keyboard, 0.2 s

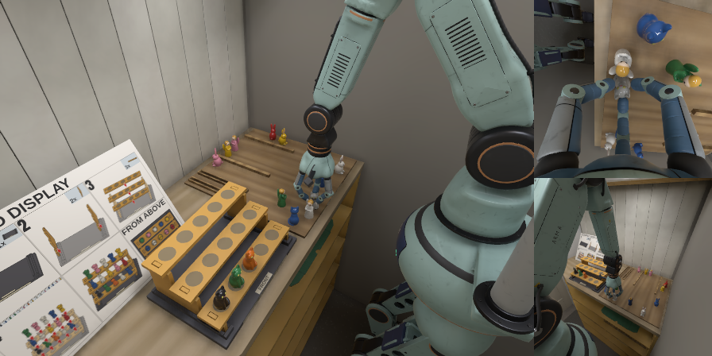R 132 585 657, 0 100 0, -62 0 79, 27, tips 0 -22 147, 19 11 146, -19 11 146. Base. Camera 643, 0 62 78, 100 0 0

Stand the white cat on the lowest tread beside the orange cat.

> x9 thumb 0 5 0 index -3 -1 0 middle 4 -2 0
